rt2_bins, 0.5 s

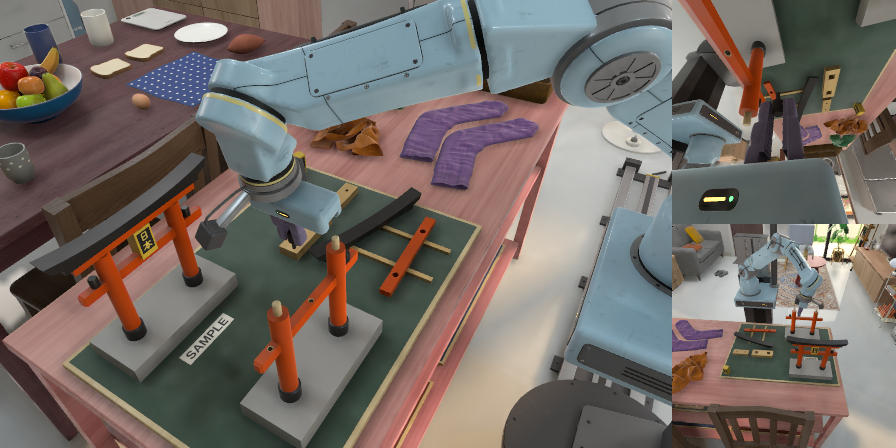R 541 384 236, 0 -19 -98, 100 0 0, 12. Base. Camera 232 748 660, 41 -63 -66, -85 -52 -3

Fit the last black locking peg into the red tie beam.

0 101 201 155 128 128 128 255 128 128 128
